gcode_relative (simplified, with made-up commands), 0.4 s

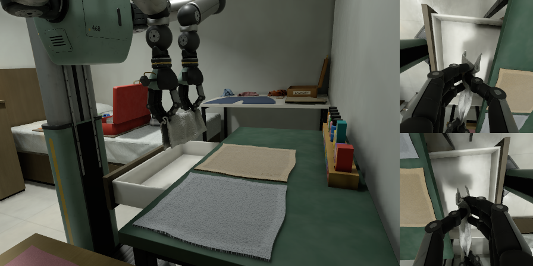R 387 -72 977, 1 0 -100, -100 -1 -1, 4, tips 0 -8 142, 23 8 144, 0 14 146, -23 8 145. L 393 101 977, -1 -1 -100, 100 0 -1, 3, tips 0 6 143, 23 -4 144, 0 -14 148, -23 -7 146. Base. Camera 802 -735 1121, -40 88 -25, 91 40 -5

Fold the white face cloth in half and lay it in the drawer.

T1 G91 G1 X-42.8 Y0.0 Z-25.8 A0.0 B0.0 C0.0 S0.0
T2 G91 G1 X-43.9 Y-0.7 Z-26.8 A0.0 B0.0 C0.0 S0.0
